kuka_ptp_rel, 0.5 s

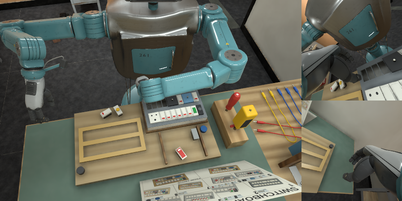R joints 124 86 -83 124 78 -90 51, 456 -399 194, 0 0 -100, 97 -26 0, 44, tips 15 17 124, 21 76 126, 5 76 125. L joints 111 3 -91 83 135 -87 -83, 372 -55 113, -1 1 -100, 95 31 0, 54, tips 15 -12 125, 21 -81 125, 4 -82 125. Torso joints 208. Camera 842 -78 854, -51 5 -86, 9 100 0

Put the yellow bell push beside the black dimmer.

R: PTP_REL {A1 0.14, A2 -0.20, A3 0.12, A4 -0.03, A5 0.08, A6 -0.24, A7 0.10}
R: GRIP(44.2)
L: PTP_REL {A1 -1.47, A2 -19.41, A3 -1.38, A4 -26.96, A5 -0.66, A6 0.94, A7 0.15}
L: GRIP(54.3)
SET_torso({t1 -0.9})
